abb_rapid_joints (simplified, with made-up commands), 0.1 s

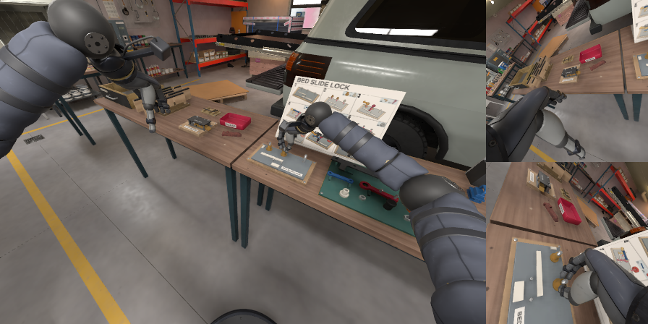R joints 73 40 -61 82 60 -69 20, 679 -213 52, 3 -2 -100, 95 31 3, 15, tips 14 30 124, 24 57 125, 6 61 126, -11 43 56, -22 42 51. L joints 99 43 -64 98 71 -98 49, 574 203 248, 0 0 -100, -100 0 0, 96, tips 15 12 123, 21 -106 124, 4 -106 125, -13 -107 122, -28 -104 102. Torso joints 622. Base. Camera 135 -5 454, 75 -5 -66, -6 -100 0
T_ROB_R: MoveAbsJ [73.3,39.7,-61.4,82.4,60.4,-69.3,19.7], v10, fine, tool0;
T_ROB_R: g_MoveTo 14.5;
T_ROB_R: Set_thumb [14.0,29.9,124.0];
T_ROB_R: Set_index [23.6,57.5,124.9];
T_ROB_R: Set_middle [6.1,61.4,125.7];
T_ROB_R: Set_ring [-10.5,42.9,55.7];
T_ROB_R: Set_little [-21.9,41.5,51.1];
T_ROB_L: MoveAbsJ [99.0,43.1,-64.0,97.9,70.8,-98.4,48.8], v10, fine, tool0;
T_ROB_L: g_MoveTo 96.0;
T_ROB_L: Set_thumb [15.1,12.0,123.1];
T_ROB_L: Set_index [21.1,-105.7,124.2];
T_ROB_L: Set_middle [4.0,-106.2,125.3];
T_ROB_L: Set_ring [-12.5,-106.9,121.5];
T_ROB_L: Set_little [-28.1,-104.4,102.2];
Set_torso [621.7];
Set_base [0.0,0.0,0.0];

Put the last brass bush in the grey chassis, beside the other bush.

T_ROB_R: MoveAbsJ [75.0,41.2,-60.1,84.2,62.3,-72.0,19.0], v150, fine, tool0;
T_ROB_R: g_MoveTo 36.6;
T_ROB_R: Set_thumb [14.5,17.9,124.0];
T_ROB_R: Set_index [23.6,74.0,124.9];
T_ROB_R: Set_middle [6.1,74.5,124.7];
T_ROB_R: Set_ring [-10.5,41.4,59.7];
T_ROB_R: Set_little [-21.4,40.0,54.6];
T_ROB_L: MoveAbsJ [99.0,43.0,-64.0,97.9,70.8,-98.4,48.8], v10, fine, tool0;
Set_base [-0.3,0.0,0.0];
